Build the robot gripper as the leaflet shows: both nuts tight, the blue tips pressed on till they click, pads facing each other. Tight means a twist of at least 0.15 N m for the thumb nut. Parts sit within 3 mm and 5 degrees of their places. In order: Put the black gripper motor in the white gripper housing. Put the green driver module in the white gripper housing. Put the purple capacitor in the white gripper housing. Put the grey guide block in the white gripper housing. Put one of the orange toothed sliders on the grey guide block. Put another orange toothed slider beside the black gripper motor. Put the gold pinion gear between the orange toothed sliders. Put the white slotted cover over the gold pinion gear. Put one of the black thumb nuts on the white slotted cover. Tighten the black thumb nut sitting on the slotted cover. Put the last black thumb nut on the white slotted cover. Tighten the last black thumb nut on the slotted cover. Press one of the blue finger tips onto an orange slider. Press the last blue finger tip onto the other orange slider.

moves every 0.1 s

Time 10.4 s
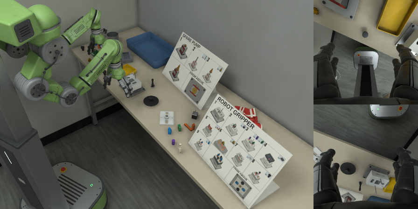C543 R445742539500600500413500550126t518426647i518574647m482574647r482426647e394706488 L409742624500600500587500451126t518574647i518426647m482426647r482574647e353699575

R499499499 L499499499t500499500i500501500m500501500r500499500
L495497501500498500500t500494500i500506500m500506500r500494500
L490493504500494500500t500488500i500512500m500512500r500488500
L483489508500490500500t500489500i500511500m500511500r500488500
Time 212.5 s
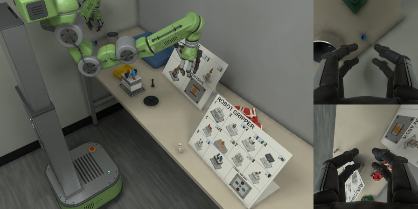C543 R535704524500600500556500583027t519479646i518521647m482522647r482479647e463668516 L384747721482597514402481506032t519524646i518476646m482477646r482524647e369700641

L495510502505482498500
L495510502505482498500
L494511502505482499500
L495510503505482499500
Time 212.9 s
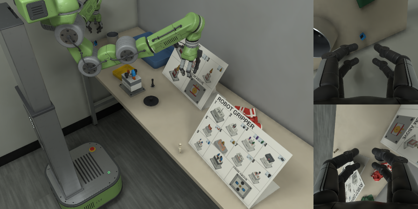C543 R536704524500600500556500583027t519479646i518521647m482522647r482479647e463668516 L382752722480597515404484477032t519524646i518476646m482477646r482524647e369702641

L495510502505482498500
L494510502505483498500
L494511502505483498500
L495511502505482498500
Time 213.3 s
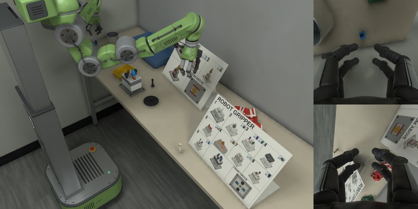C543 R535704524500600500556500583027t519479646i518521647m482522647r482479647e463668516 L380757724478596517413489451032t519524646i518476646m482477646r482524647e368703641

L495510502506482498500
L495510502506483498500
L495509502505485498500
Re496483500 L496507502504487499500e500501501
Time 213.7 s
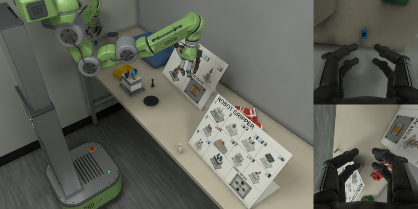C543 R536704524500600500556500583027t519479646i518521647m482522647r482479647e463668516 L378762725477596518429496430032t519524646i518476646m482477646r482524647e368704641

L497506501503489499500e501503501
L497505500503492499500e500503501
L498502500502495499500
L499499500
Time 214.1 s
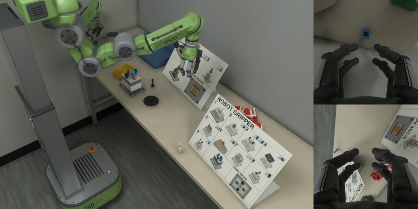C543 R535703524500600500556500583027t519479646i518521647m482522647r482479647e462663516 L378764726476595519439500421032t519524646i518476646m482477646r482524647e368705641

hold
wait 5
R498499499
hold
hold
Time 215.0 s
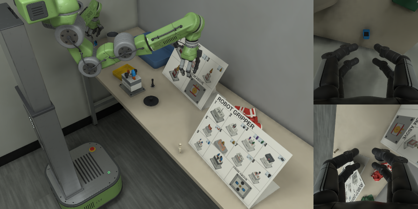C543 R535703524500600500556500583027t519479646i518521647m482522647r482479647e462663516 L377764726476595519439500421032t519524646i518476646m482477646r482524647e368705641

hold
L499506499
L499514498500499500500
L499519498
